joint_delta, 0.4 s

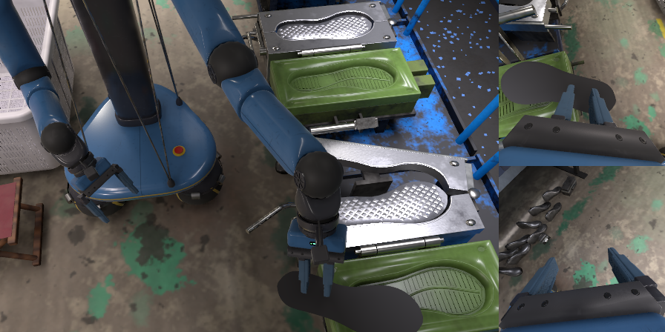R joints -23 -3 113 15 -74 159, 482 12 632, 44 45 -78, 70 -71 -1, 94. L joints 19 71 34 12 -75 138, 834 423 865, 53 -3 -85, -35 -92 -19, 30. Torso joints 433. Camera 1068 266 1661, -53 8 -84, 15 99 0

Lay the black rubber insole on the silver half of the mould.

L451509515354455153540
